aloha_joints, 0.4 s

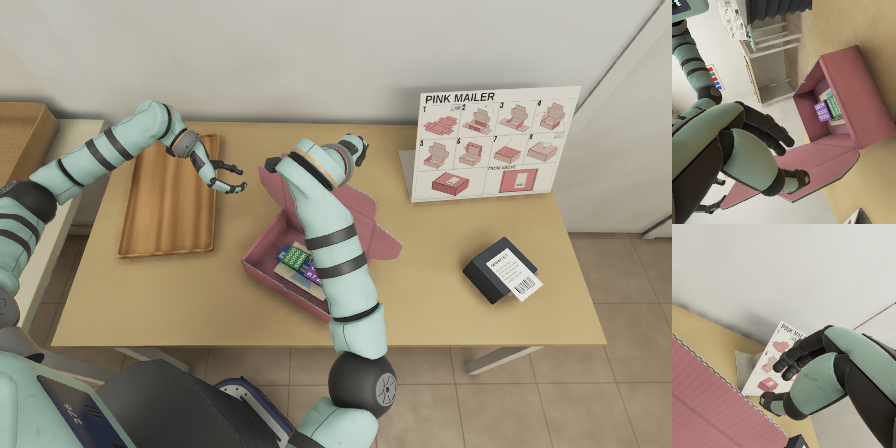R joints 83 11 -35 74 56 -105 77, 618 64 354, 25 4 -97, 95 17 25, 24, tips 13 21 104, 18 58 105, 4 58 105. L joints 31 60 -14 86 146 -87 -111, 519 295 201, 67 -47 -57, 57 82 0, 28, tips 13 -19 105, 18 -59 105, 3 -60 106. Torso joints 281. Base. Camera 273 -190 897, 39 31 -87, 67 -74 4
[0.536, 1.054, -0.238, 1.494, 2.550, -1.521, -1.933, 0.35, 0.013, -0.019, 0.105, 0.018, -0.059, 0.105, 0.003, -0.060, 0.106, 1.457, 0.189, -0.603, 1.283, 0.972, -1.833, 1.347, 0.30, 0.013, 0.021, 0.104, 0.018, 0.058, 0.105, 0.004, 0.058, 0.105, 0.281, 0.000, 0.000, 0.000]

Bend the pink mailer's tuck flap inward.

[0.537, 1.053, -0.240, 1.493, 2.550, -1.521, -1.933, 0.35, 0.013, -0.018, 0.104, 0.018, -0.059, 0.105, 0.003, -0.060, 0.106, 1.399, 0.222, -0.671, 1.367, 0.928, -1.785, 1.394, 0.24, 0.013, 0.022, 0.104, 0.018, 0.056, 0.105, 0.004, 0.056, 0.105, 0.281, 0.000, 0.000, 0.000]
